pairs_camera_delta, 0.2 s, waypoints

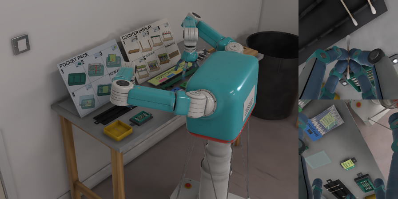R 208 -146 2094, 0 84 54, -46 48 -75, 126, tips 0 -73 123, 72 0 123, 0 72 123, -72 0 123. L -102 25 2078, 0 84 55, 52 -47 72, 6, tips 0 10 123, 9 0 122, 0 -10 123, -10 0 123. Base. Camera 2000, 0 -84 -54

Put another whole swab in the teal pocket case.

R: position x=+0 y=+0 z=+0 | L: position x=+31 y=+15 z=-27 rotation rx=+0.0 ry=+19.8 rz=+12.6 grip=-3 thumb thumb_x=+0 thumb_y=-1 thumb_z=+0 index index_x=-2 index_y=+0 index_z=-1 middle middle_x=+0 middle_y=+1 middle_z=+0 ring ring_x=+1 ring_y=+0 ring_z=+0 | base forward=+0 left=+0 turn_left=+0.0
